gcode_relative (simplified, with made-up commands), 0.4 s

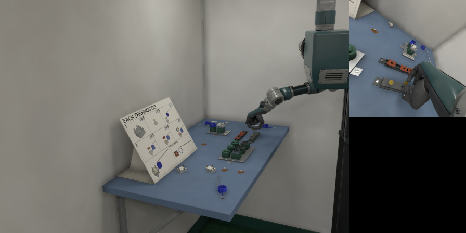R 305 -335 50, 2 1 -100, 85 -52 2, 2, tips 17 34 106, 18 57 108, 7 44 68, -10 40 61, -21 40 55. Base. Camera 365 1502 642, 19 -94 -27, -98 -19 -5

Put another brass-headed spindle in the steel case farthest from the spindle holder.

G91 G1 X21.2 Y78.5 Z30.4 A0.0 B-0.1 C3.3 S0.4
M100 (middle) 0.1 0.1 -1.9
M100 (ring) 0.1 0.9 -0.5
M100 (little) -0.2 1.0 -1.2
